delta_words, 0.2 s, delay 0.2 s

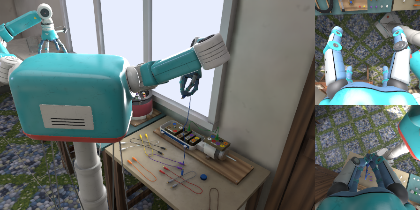R 122 494 955, -30 70 -64, -43 50 75, 0, tips 0 1 121, 6 0 125, 0 14 123, -12 0 122. L -557 476 1367, 0 100 1, 100 0 -5, 126, tips 0 73 123, 73 0 123, 0 -73 123, -73 0 123. Base. Camera 1046, 1 50 87, 100 -2 0

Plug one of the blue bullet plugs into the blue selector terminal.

R right 0t500520484i464500467m500467474r530500476 L right 0 tipaway 0
